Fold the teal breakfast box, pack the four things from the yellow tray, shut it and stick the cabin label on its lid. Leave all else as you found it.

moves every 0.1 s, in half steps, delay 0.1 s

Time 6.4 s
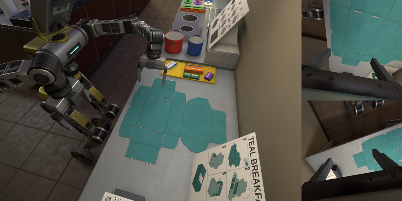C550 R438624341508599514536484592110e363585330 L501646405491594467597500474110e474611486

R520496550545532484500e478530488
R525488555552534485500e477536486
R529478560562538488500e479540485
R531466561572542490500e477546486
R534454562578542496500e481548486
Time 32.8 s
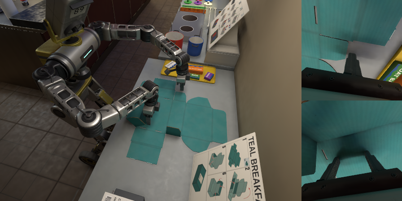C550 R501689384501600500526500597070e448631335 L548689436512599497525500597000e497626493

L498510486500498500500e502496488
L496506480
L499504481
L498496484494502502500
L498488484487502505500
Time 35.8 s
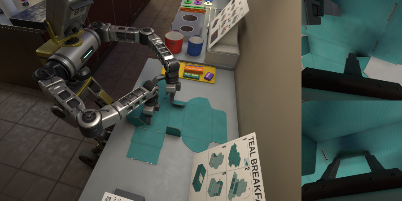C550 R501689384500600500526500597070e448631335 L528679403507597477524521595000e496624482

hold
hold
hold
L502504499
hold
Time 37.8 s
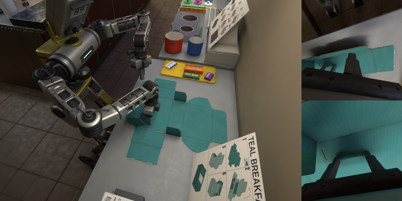C550 R501689384501600500526500597070e448631335 L485669439502598479576512564000e490618522

L489572526500514500500
L523568510500510500500
L554546495501512497500e502514495
L571520484500516494500e506500489
L576502475499522492500
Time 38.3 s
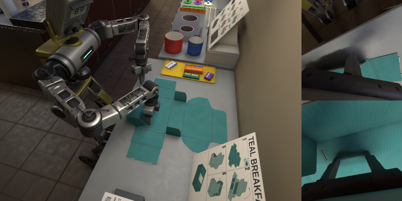C550 R501689384501600500526500597070e448631335 L489682441501598478583511555000e489624525

L571502469501528491500
L554504463503534492500
L534498456501538493500
L519492451501540493500
L510488451501538491500
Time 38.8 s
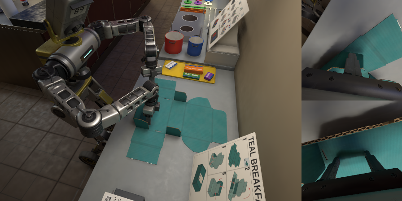C550 R501689384500600500526500597070e448631335 L503680433503597478596503529000e492623518

L499492451501538491500
L488496451501538491500
L476502452501536491500e509494459
L469508456501534493500e507494458
L467516466500528496500
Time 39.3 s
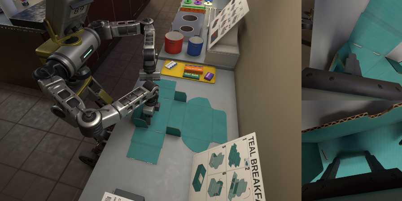C550 R501689384501600500526500597070e448631335 L499678419504597478599494491000e496621503

L469520476500520496500
L471520482500516496500
L472520485499514498500
L485514491500508500500
L498502496
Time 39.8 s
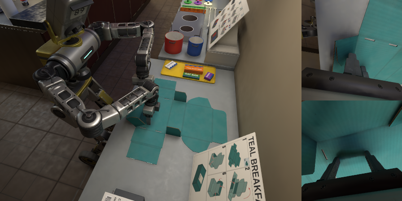C550 R501689384500600500526500597070e448631335 L491682415504597478597491477000e496623499

L511468495
L521434494
L526418494
L526422494e497458499
L517452495
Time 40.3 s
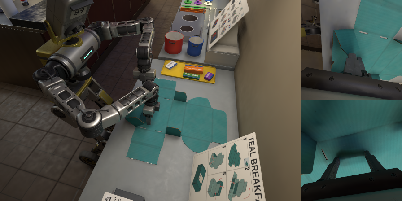C550 R501689384500600500526500597070e448631335 L495666414504597478597491477000e496615498

L509484496
hold
hold
hold
hold
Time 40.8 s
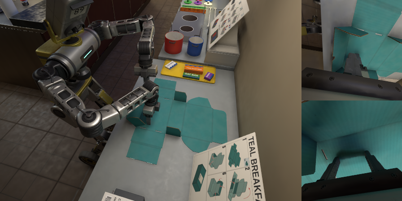C550 R501689384500600500526500597070e448631335 L496663414504597478597491477000e496614498

hold
hold
L545502503506500500540
L589502507512500497540
L607502508516500496540
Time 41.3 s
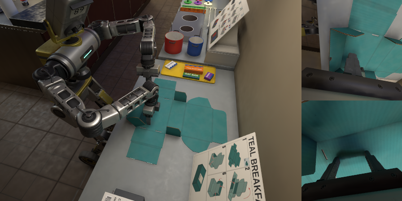C550 R501689384501600500526500597070e448631335 L502663414504598481597491477012e496614497

L607502508516500496540
L607500508516500496540e499490455
L605504509516500496540e497488450
L601516504514500497530
L594534498510500498500
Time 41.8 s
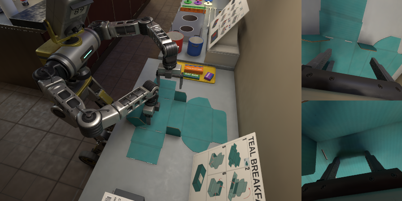C550 R501689384500600500526500597070e448631335 L529663417507600494597491475110e496613487

L571556495506500498500
L546572492
L521576494
L501568497
L488542503
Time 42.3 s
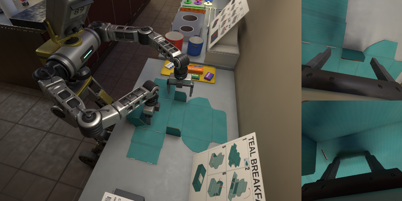C550 R501689384500600500526500597070e448631335 L541680416508600498596491475110e495622475

L479514506
L479494506501500502500
L484486504502500504500
L481482501501500508500e500482506
L476478504503500512500
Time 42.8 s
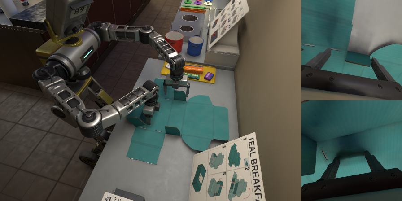C550 R501689384500600500526500597070e448631335 L536678417508600498597492475110e496621480

L472476505503500514500
L468478507504500516500
L462478507505502517500
L454482510506502519500
L451486512506500519500
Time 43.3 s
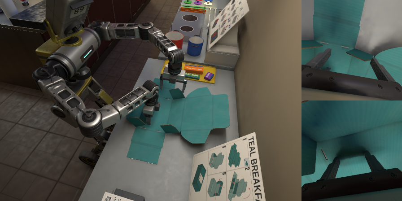C550 R501689384500600500525500597069e448631335 L528670419498600500597502475110e496617483

L449492512506500519500
L447500513505500517500
L449508512505500517500
L453516511504502516500e502506514
L459522510504502516500e501506513
